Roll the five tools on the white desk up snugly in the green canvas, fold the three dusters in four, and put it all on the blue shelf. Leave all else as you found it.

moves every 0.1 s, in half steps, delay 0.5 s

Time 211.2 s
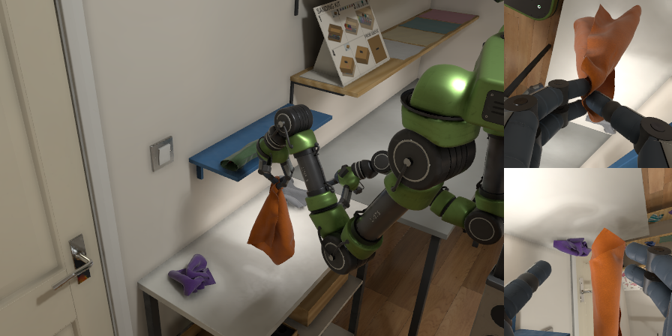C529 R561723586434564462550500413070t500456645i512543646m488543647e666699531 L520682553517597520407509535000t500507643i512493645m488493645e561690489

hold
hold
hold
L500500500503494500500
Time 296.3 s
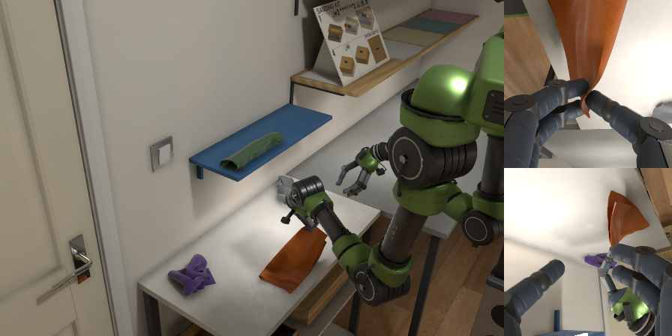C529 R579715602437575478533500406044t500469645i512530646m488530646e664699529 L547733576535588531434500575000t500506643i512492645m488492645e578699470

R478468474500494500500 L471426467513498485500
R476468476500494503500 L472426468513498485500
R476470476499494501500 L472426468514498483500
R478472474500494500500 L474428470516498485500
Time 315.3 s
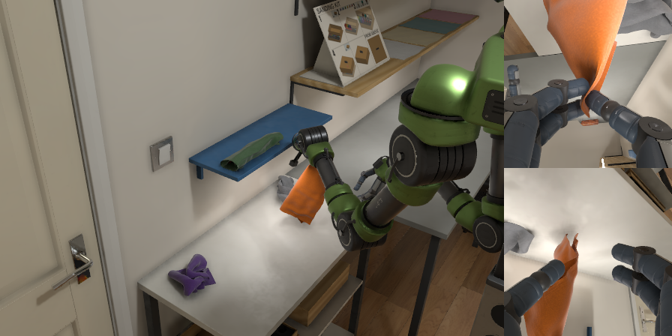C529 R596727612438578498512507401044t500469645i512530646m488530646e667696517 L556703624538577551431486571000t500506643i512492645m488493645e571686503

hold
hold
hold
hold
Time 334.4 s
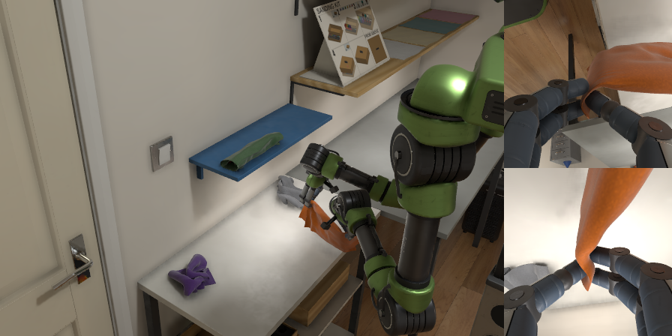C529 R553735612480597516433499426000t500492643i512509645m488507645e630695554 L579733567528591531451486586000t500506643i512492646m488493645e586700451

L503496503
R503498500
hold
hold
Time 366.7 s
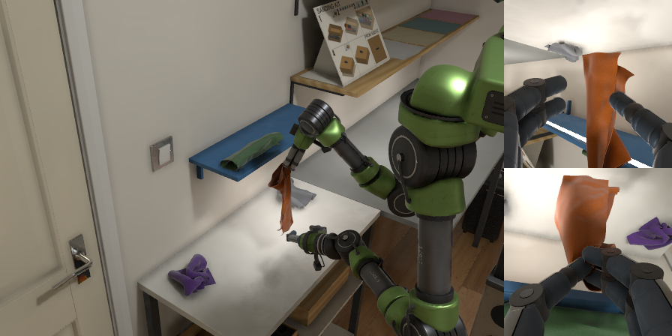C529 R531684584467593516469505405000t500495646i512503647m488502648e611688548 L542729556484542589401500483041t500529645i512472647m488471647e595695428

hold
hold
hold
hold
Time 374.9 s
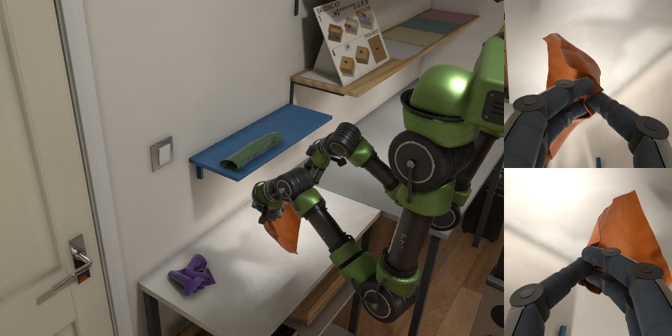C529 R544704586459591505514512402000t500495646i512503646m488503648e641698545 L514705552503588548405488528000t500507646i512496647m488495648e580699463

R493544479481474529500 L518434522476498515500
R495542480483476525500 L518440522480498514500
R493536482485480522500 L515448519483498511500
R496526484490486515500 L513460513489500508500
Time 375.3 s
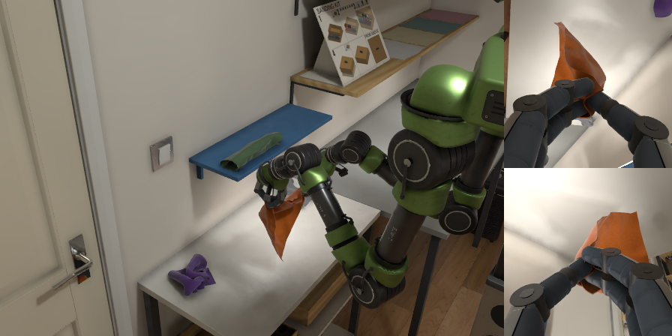C529 R544711583446584489527505404000t500495646i512503646m488503648e652700542 L516695554495594535406484529000t500507646i512496647m488495648e574698473

L507474507493500504500
hold
R501502496
hold
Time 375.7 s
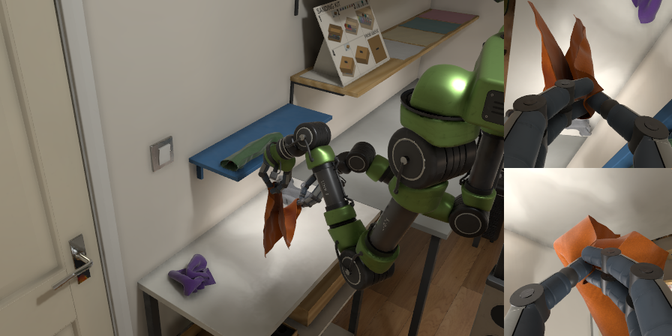C529 R542718580438574474539501408000t500495646i512503646m488503648e658700540 L518686557487596524407480530000t500507646i512496647m488495648e571695483

hold
hold
hold
Rt500510495i500493497m500491496
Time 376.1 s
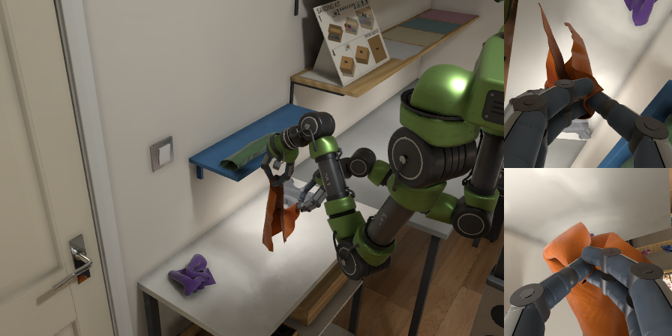C529 R542719578436571470542500409000t500495646i512503646m488503648e659700539 L518682558486597520407480531000t500507646i512496647m488495648e570693487

Rt500499498i500504499m500503498
Rt500484499i500515500m500518500
Rt500480499i500521500m500524500
Rt500479500i500521500m500522499
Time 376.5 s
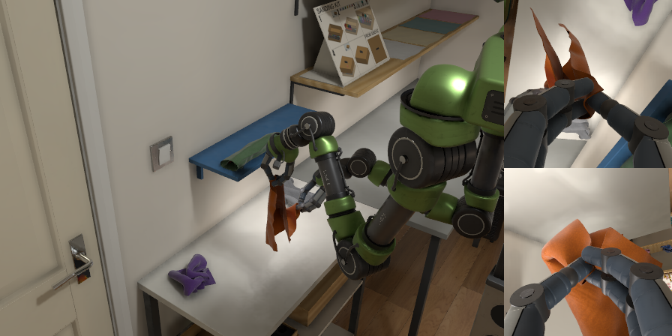C529 R542719578436571470542500409000t500495646i512503646m488503648e659700539 L518682558486597520407480531000t500507646i512496647m488495648e570693487

Rt500488500i500513500m500512499
Rt500495500i500506500m500504499
hold
hold
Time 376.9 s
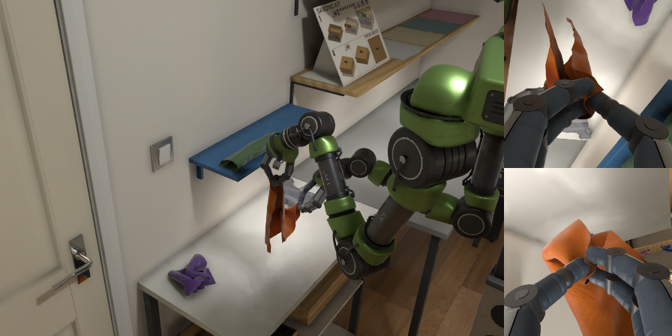C529 R542719578436571470542500409012t500484645i512513646m488515647e659700539 L518682558486597520407480531000t500507646i512496647m488495648e570693487

hold
hold
R511498503500500503500t500499500i500501500m500501500
R522496509499500504500t500497500i500504500m500503500
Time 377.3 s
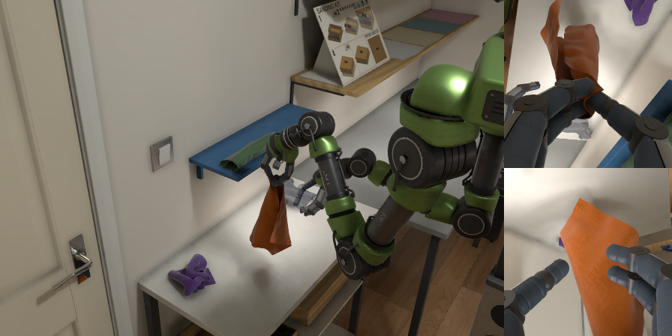C529 R542719578436571470542500409036t500473645i512526646m488526646e659700539 L518682558486597520407480531000t500507646i512496647m488495648e570693487

R537496515497500506500
R548494521497500508500t500496500i500504500m500504500
R556496524497500508500t500496500i500504500m500504500
R558496525496500510500t500496500i500504500m500504500
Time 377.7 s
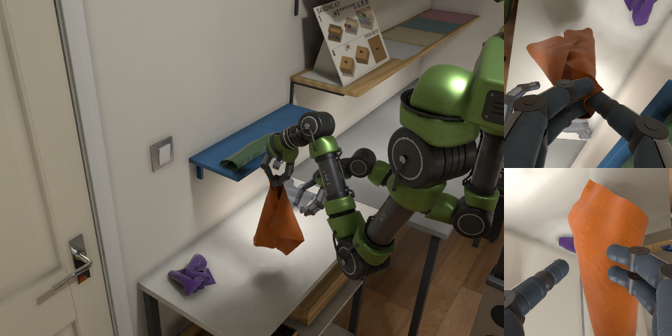C529 R542719579436571470542500409036t500473645i512526646m488526646e659700539 L518682558486597520407480531000t500507646i512496647m488495648e570693487

R551494521497500508500
R538496516
R525496509499500504500
hold
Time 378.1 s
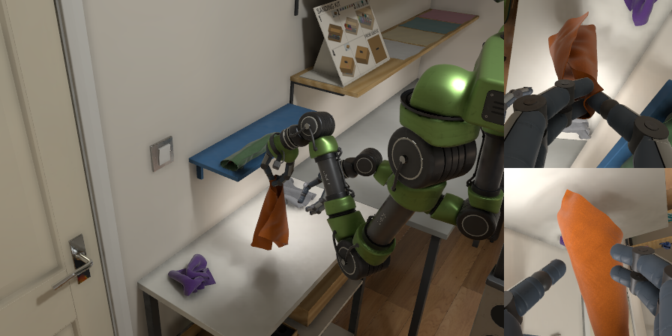C529 R548719582433568469542500409044t500469645i512530646m488530646e663699536 L518682558486597521407480531000t500507646i512496647m488495648e570693487

hold
hold
hold
hold
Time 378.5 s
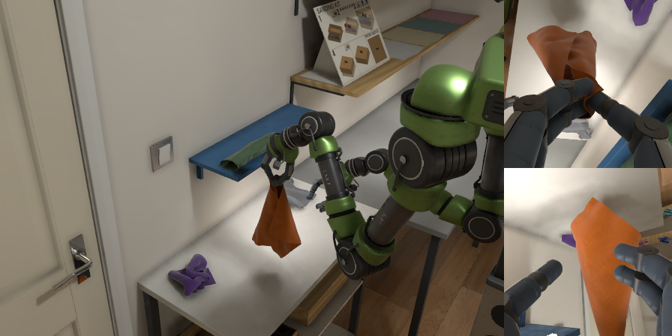C529 R555718585431565468542500409049t500466645i512533646m488532646e666699533 L518682558486597520407480531000t500507646i512496647m488495648e570693487

hold
hold
hold
hold
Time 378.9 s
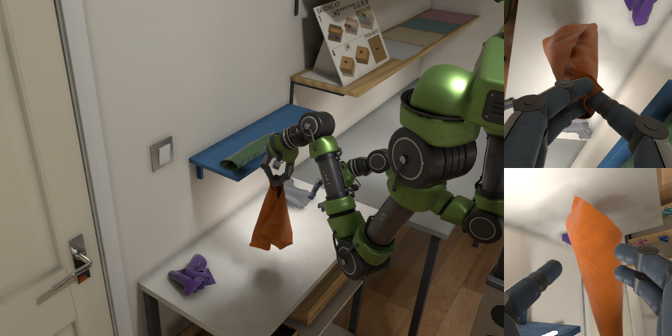C529 R555718585430564468542500409049t500466645i512533646m488532646e666699532 L518682558486597520407480531000t500507646i512496647m488495648e570693487

hold
hold
hold
hold
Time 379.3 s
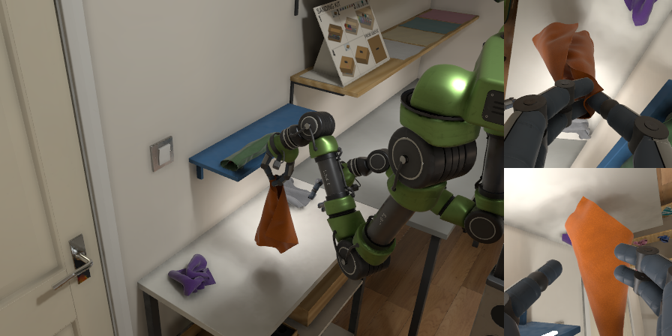C529 R555718585430564468542500409049t500466645i512533646m488532646e666699532 L518682558486597520407480531000t500507646i512496647m488495648e570693487

hold
hold
hold
hold
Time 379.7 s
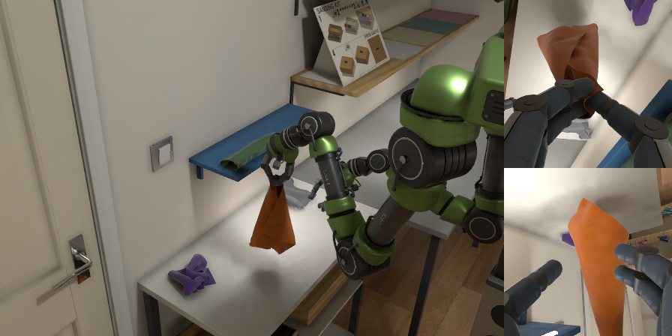C529 R555718585430564468542500409049t500466645i512533646m488532646e666699532 L518682558486597520407480531000t500507646i512496647m488495648e570693487

hold
hold
hold
hold
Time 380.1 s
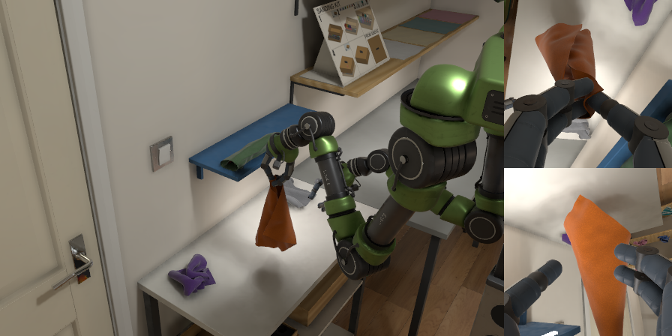C529 R555718585430564468542500409049t500466645i512533646m488532646e666699532 L518682558486597520407480531000t500507646i512496647m488495648e570693487

hold
hold
hold
hold
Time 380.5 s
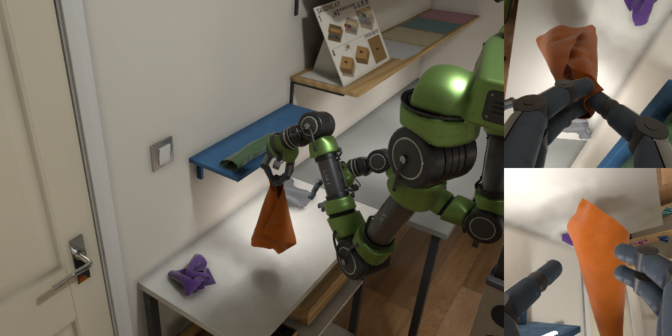C529 R555718585430564468542500409049t500466645i512533646m488532646e666699532 L518682558486597520407480531000t500507646i512496647m488495648e570693487

hold
hold
hold
hold
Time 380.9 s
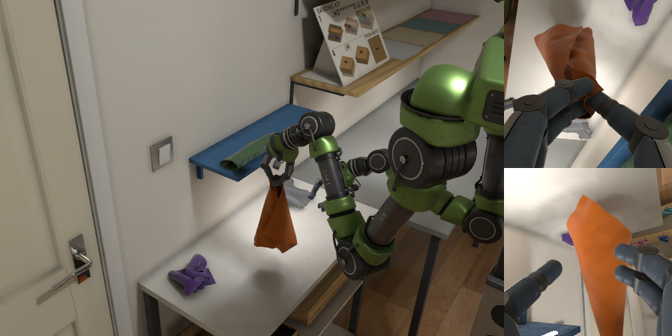C529 R555718585430564468542500409049t500466645i512533646m488532646e666699532 L518682558486597520407480531000t500507646i512496647m488495648e570693487

hold
hold
hold
hold
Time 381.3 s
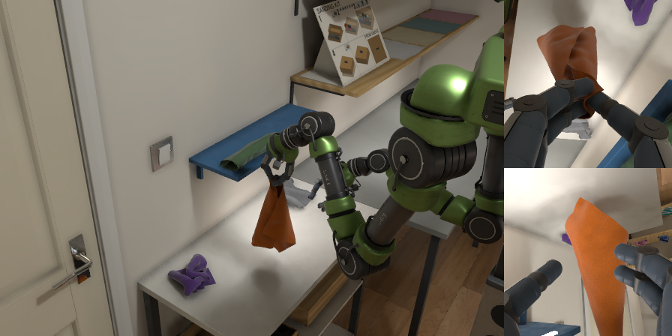C529 R555718585430564468542500409049t500466645i512533646m488532646e666699532 L518682558486597520407480531000t500507646i512496647m488495648e570693487

hold
hold
hold
hold
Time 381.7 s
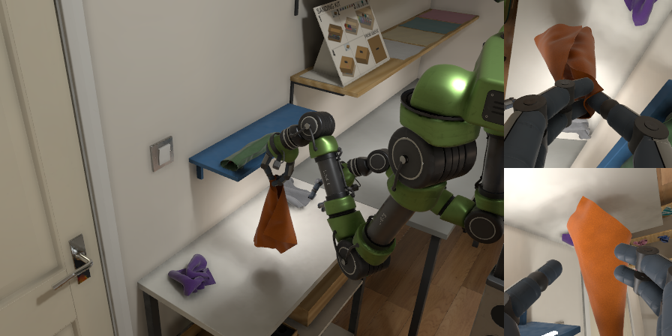C529 R555718585430564468542500409049t500466645i512533646m488532646e666699532 L518682558486597520407480531000t500507646i512496647m488495648e570693487

hold
hold
hold
hold
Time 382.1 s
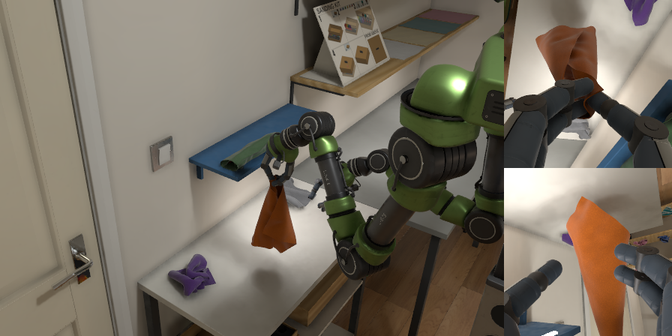C529 R555718585430564468542500409049t500466645i512533646m488532646e666699532 L518682558486597520407480531000t500507646i512496647m488495648e570693487

hold
hold
hold
hold
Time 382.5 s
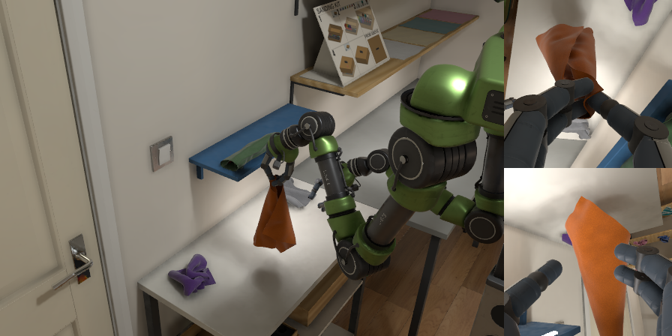C529 R555718585430564468542500409049t500466645i512533646m488532646e666699532 L518682558486597520407480531000t500507646i512496647m488495648e570693487

hold
hold
L500498497493498504500
L499496496484494507500
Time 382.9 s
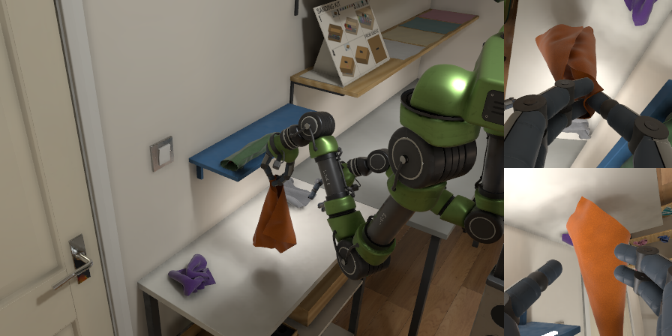C529 R555718585430564468542500409049t500466645i512533646m488532646e666699532 L518682558486597520407480531000t500507646i512496647m488495648e570693487

L497494497474492511500
L494494497467488512500
L496492499462488515500
L494490497460486516500
L496490496459486518500
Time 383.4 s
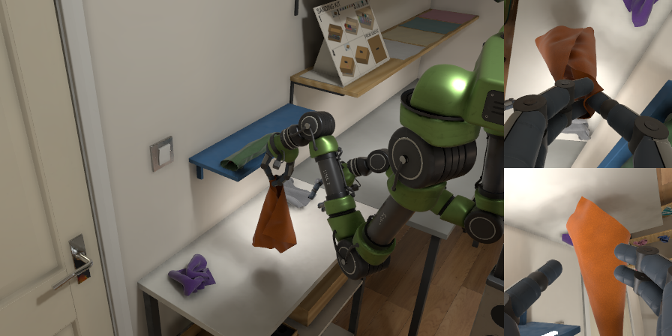C529 R555718585430564468542500409049t500466645i512533646m488532646e666699532 L518682558484597518407479531000t500507646i512496647m488495648e570693488

L494490494459486518500
L494490494457486516500
L494492497459486515500
L494492497459486515500
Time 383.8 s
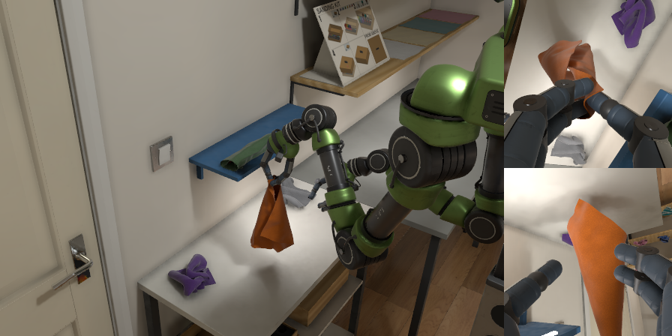C529 R555718585430564468542500409049t500466645i512533646m488532646e666699532 L517682558477597498407478529000t500507646i512497647m488495648e570690495

L494492497460486516500
L496492496466488514500
L496494496473490512500
hold
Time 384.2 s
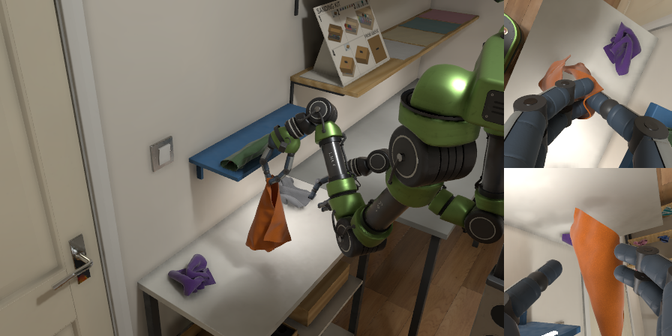C529 R555718585430564468542500409049t500466645i512533646m488532646e666699532 L516680556470592474407477527000t500507646i512497647m488495648e570687502

hold
hold
hold
hold
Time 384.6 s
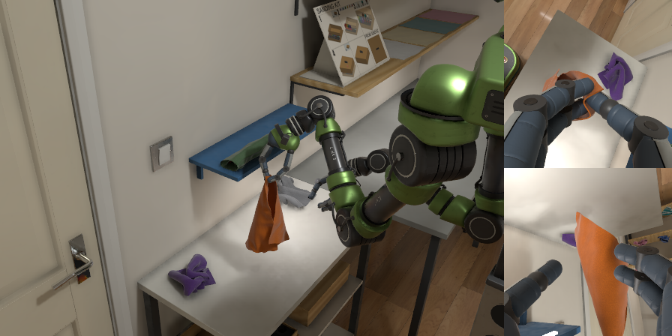C529 R555718585430564468542500409049t500466645i512533646m488532646e667699532 L515679556466582455407475525000t500507646i512497647m488495648e571684506

hold
hold
L500498494
hold
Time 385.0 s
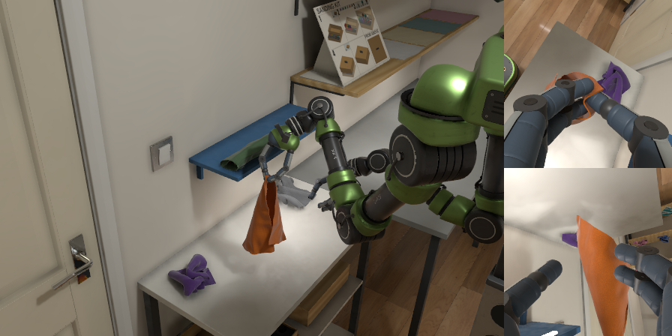C529 R555718585430564468542500409049t500466645i512533646m488532646e667699532 L514679556465580452407474525000t500507646i512497647m488495648e571683507

hold
L500500497
hold
hold
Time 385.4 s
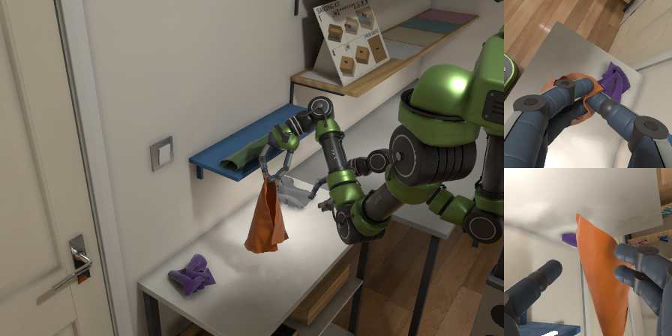C529 R555718585430564468542500409049t500466645i512533646m488532646e667699532 L514679556465580452407474525000t500507646i512497647m488495648e571683507

hold
hold
hold
L496498496497496503500
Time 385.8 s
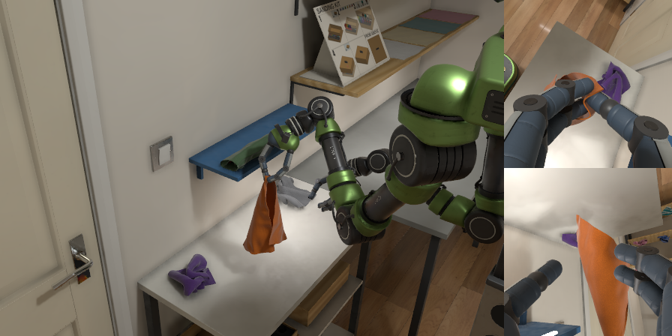C529 R555718585430564468542500409049t500466645i512533646m488532646e667699532 L514679555465580452407474525000t500507646i512497647m488495648e571684507

L493500496491490506500
L486500494487484510500
L482502493484480512500
L479504493483476514500
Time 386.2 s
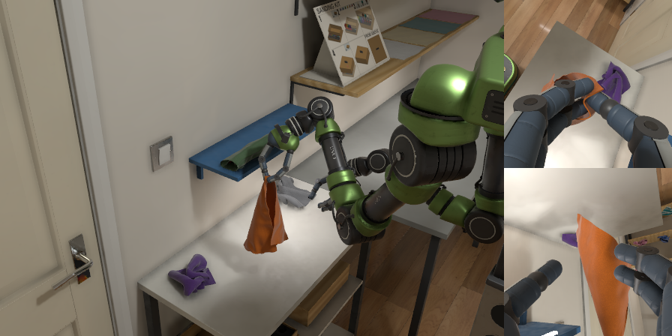C529 R555718585430564468542500409049t500466645i512533646m488532646e667699532 L514679556465580452407474525000t500507646i512497647m488495648e571684507

L476504493481476515500
L476504493481474515500
L476502493481474515500
L476502493481474515500
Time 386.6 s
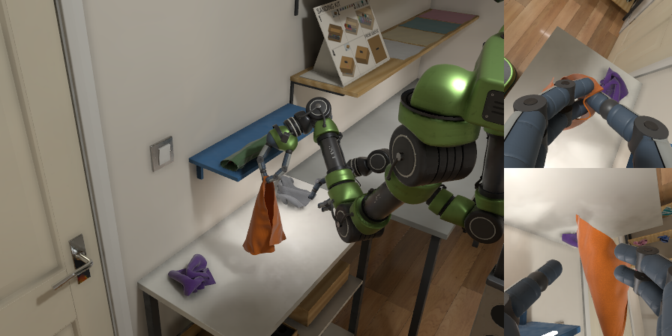C529 R555718585430564468542500409049t500466645i512533646m488532646e667699532 L513679555465576445406472520000t500507646i512497647m488495648e570682509

L475502491481474515500
L476504490480476517500
L478504491481476515500
L480502491484480512500
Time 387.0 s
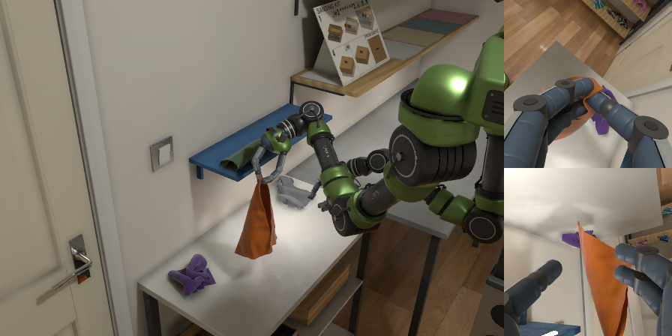C529 R555718585430564468542500409049t500466645i512533646m488532646e667699532 L509680554468567433407466511000t500507646i512497647m488495648e568679512

L485502493489484511500
L490500496493490507500
hold
hold
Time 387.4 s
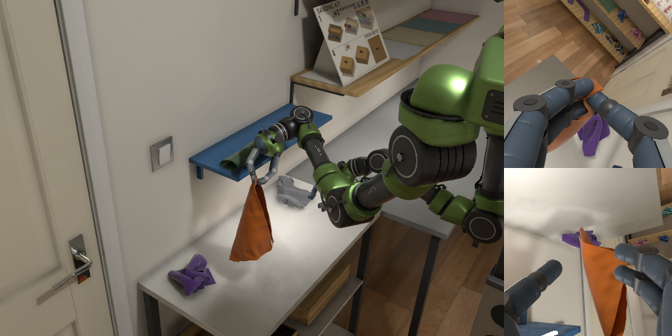C529 R555718585430564468542500409049t500466645i512533646m488532646e667699532 L505680553472557423409459502000t500507646i512497647m488495648e565675516

hold
hold
hold
hold
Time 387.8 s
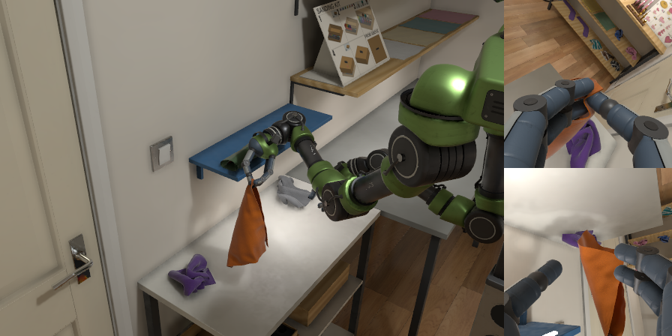C529 R555718585430564468542500409049t500466645i512533646m488532646e667699532 L503680552476551418411455498000t500507646i512497647m488495648e562673518

hold
hold
hold
hold
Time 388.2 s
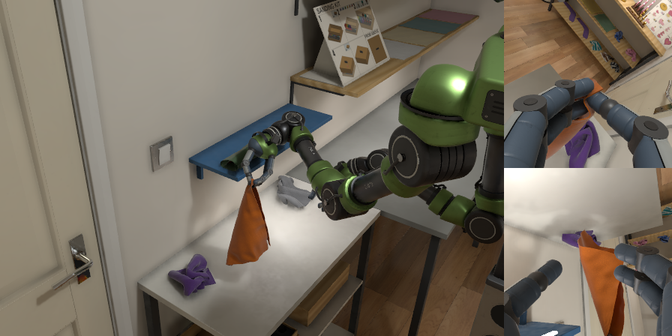C529 R555718585430564468542500409049t500466645i512533646m488532646e667699532 L503680552476551418411454498000t500507646i512497647m488495648e562672518

hold
hold
hold
hold
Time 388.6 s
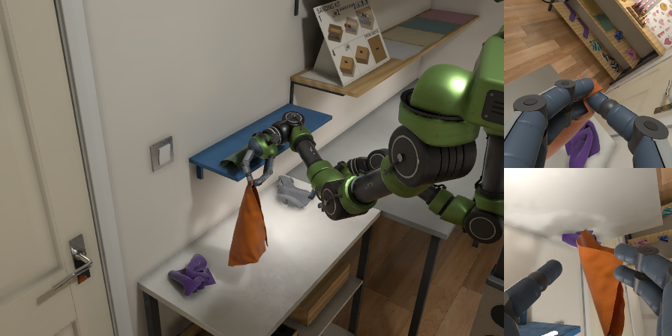C529 R555718585430564468542500409049t500466645i512533646m488532646e667699532 L503680552476551418411454498000t500507646i512497647m488495648e562672518

hold
hold
hold
hold
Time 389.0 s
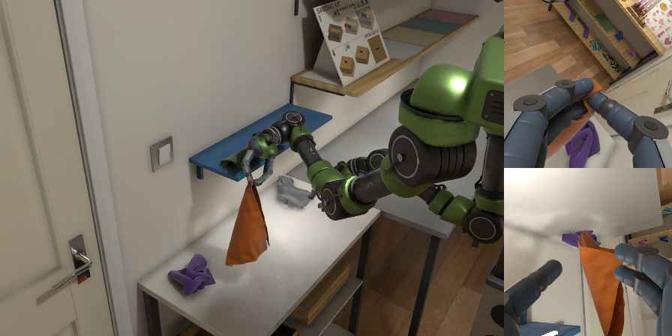C529 R555718585430564468542500409049t500466645i512533646m488532646e667699532 L503680552476551418411455498000t500507646i512497647m488495648e562672518

hold
hold
hold
hold
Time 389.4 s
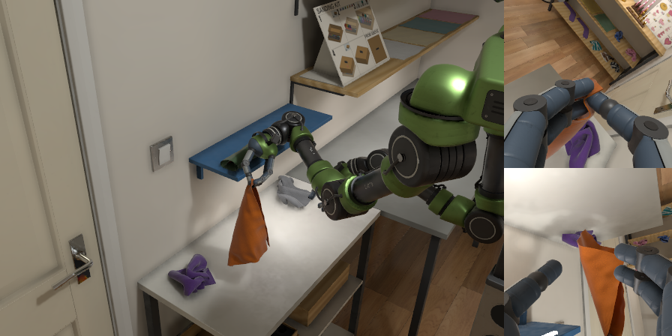C529 R555718585430564468542500409049t500466645i512533646m488532646e667699532 L503680552476551418411455498000t500507646i512497647m488495648e562672518

hold
hold
hold
hold
hold
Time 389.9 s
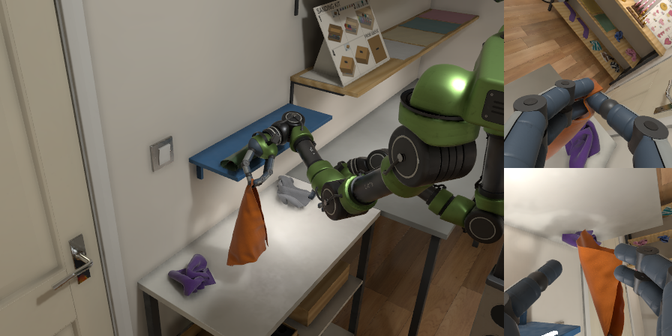C529 R555718585430564468542500409049t500466645i512533646m488532646e667699532 L503680552476551418411455498000t500507646i512497647m488495648e562672518

hold
R495502486500504503500
R486504471500506503500t500501500
R477508453498512507500t500500501i500499500
R468510439497514508500t500501500i500500501
R463512430498516510500i500499500
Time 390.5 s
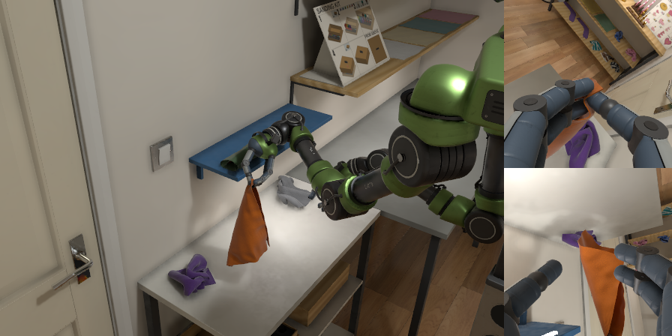C529 R555718585430564468542500409049t500466645i512533646m488532646e667699532 L503680552476551418411455498000t500507646i512497647m488495648e562672518

R462512426497518511500
R460514424497518511500m500499500
R460512424498518513500m500500501
R459514426498518513500i500499500m500499500
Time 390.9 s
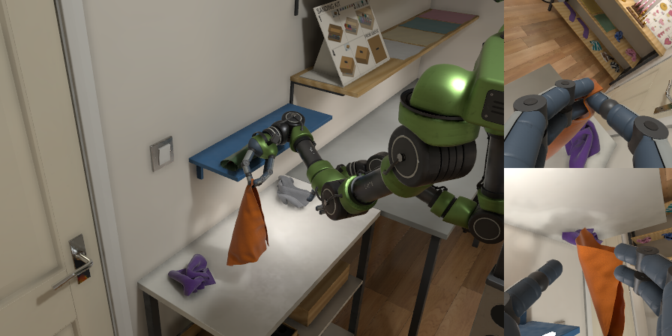C529 R552719580427562471538500407049t500467646i512533646m488532646e670698531 L503680552476551418411455498000t500507646i512497647m488495648e562672518

R460514424497518511500
R460512424497518511500
R460512424497518511500
R459510426498518513500t500504500i500497500m500497500
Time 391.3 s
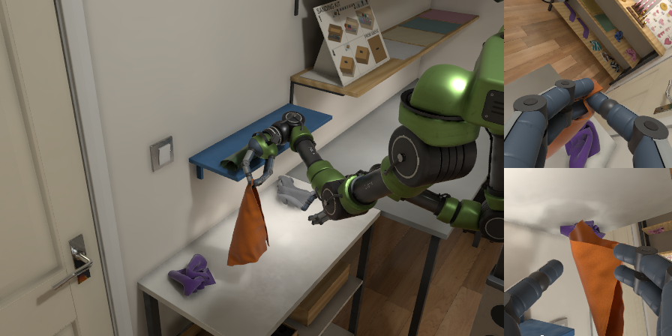C529 R546722569422558477529501404047t500467645i512532646m488532646e675698533 L503680552476551418411455498000t500507646i512497647m488495648e562672518

R460510427498518513500t500500501i500500501m500500501
R464508437497516511500t500504500i500497500m500497500
R474506450497512508500t500499500i500501500m500501500
R484504469
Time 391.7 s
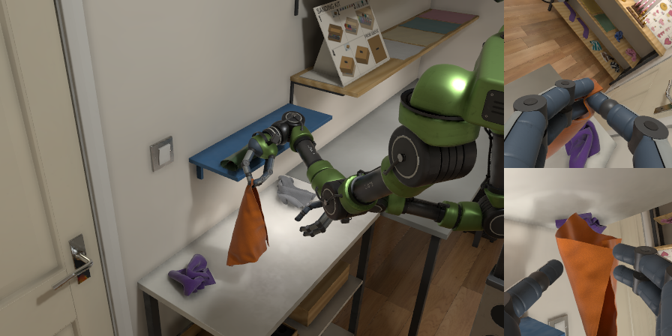C529 R540724557417553484519501402047t500467645i512531646m488532646e675698538 L503680552476551418411455498000t500507646i512497647m488495648e562672518

R493502482500504503500i500501500m500501500
hold
hold
hold
